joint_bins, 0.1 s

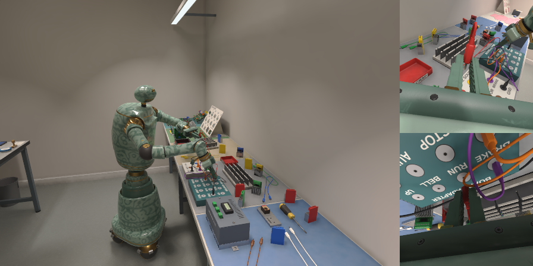R joints 72 61 -57 82 90 -80 40, 630 -451 91, 47 0 -88, -1 100 -1, 10. L joints 73 23 -76 122 21 -63 -103, 518 -86 221, 70 -69 -18, -71 -70 -5, 11. Torso joints 253. Base. Camera 597 -1725 730, -4 96 -28, 100 4 -1

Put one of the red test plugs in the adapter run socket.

127 127 128 127 127 130 127 0 128 128 128 128 128 128 128 1 128 128 128 128
